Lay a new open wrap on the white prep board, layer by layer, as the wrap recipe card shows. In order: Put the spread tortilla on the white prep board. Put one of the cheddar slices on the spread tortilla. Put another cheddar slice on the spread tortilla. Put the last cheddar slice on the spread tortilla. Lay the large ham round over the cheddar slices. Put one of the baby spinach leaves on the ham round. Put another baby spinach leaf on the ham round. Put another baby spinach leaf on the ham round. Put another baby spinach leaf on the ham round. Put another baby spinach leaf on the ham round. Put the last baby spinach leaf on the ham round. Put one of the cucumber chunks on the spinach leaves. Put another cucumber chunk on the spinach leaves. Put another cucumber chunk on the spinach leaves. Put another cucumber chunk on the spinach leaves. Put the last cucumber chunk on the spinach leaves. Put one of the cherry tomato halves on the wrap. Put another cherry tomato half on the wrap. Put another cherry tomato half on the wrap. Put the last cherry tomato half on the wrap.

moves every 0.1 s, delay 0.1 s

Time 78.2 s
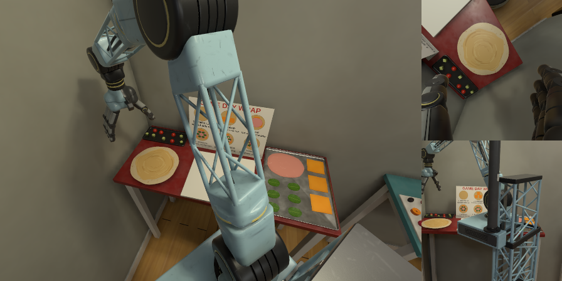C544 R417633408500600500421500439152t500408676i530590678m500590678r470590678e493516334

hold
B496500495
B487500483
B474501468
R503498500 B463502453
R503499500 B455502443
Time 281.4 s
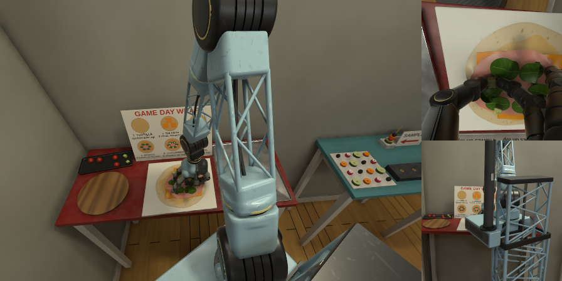C544 R483698379496600499401496490014t500481675i530600675m500518678r470600675e510519349

Rt500496500m500504500
Rm500503500
Ri500512492r500512492
Ri500514491m500501500r500514491
Ri500515490r500515490
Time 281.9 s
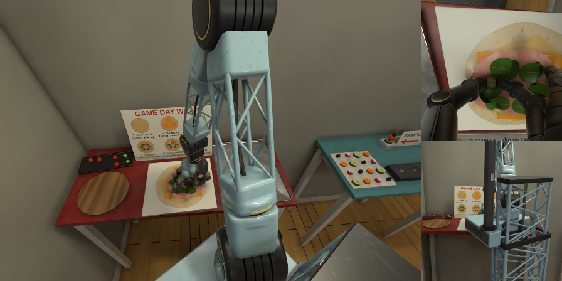C544 R483698379496600499401496490021t500477676i530602673m500521678r470602673e510519349

Ri500514489r500514489
Ri500511491r500511491
hold
R499498500i500504497r500504497
R494487501
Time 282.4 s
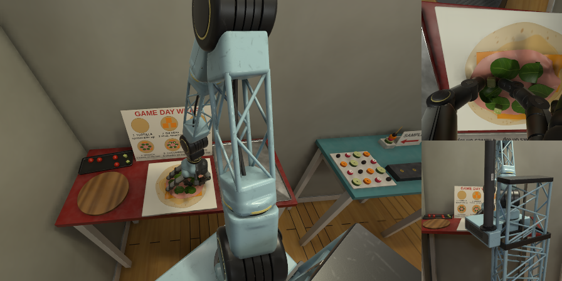C544 R483698379496600499401496490022t500476676i530623659m500522678r470623659e510519349

R487478503500499500500t500498500m500502500
R471482507501497500500
R455493511500495499500
R446500514500494499500
R446500514500494499500
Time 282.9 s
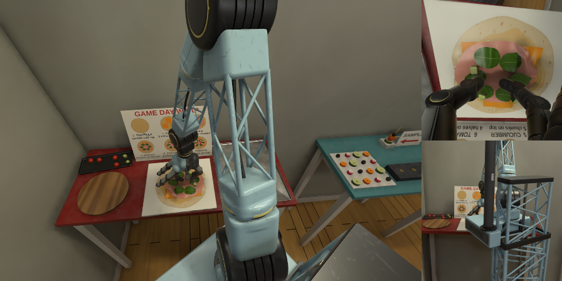C544 R471691381496600500401496486025t500475676i530624657m500523678r470624657e507517345

R448499512500494500500
R447499513501494500500
R447500513501494500500
R447500512501494500500
R448500513501494500500
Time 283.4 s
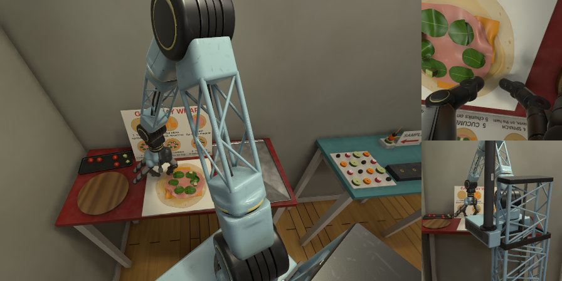C544 R442691388498600500403498475026t500474676i530624657m500524678r470624657e492524350

R448499514500493499500
R447499515500493499500
R447499515501493500500
R448500516501493500500
R449500517501493500500
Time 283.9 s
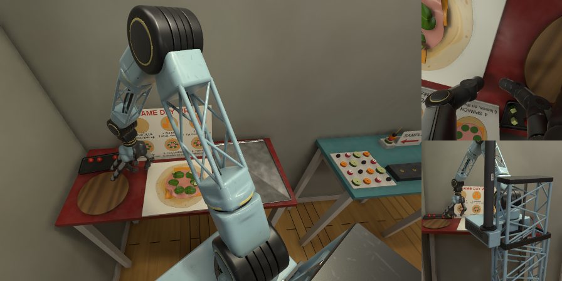C544 R414691396500600500407500463026t500474676i530624657m500524678r470624657e478534356

R450500519501494500500
R451499521501496500500
R452499524501497500500
R456500529501497500500
R468502536501496500500
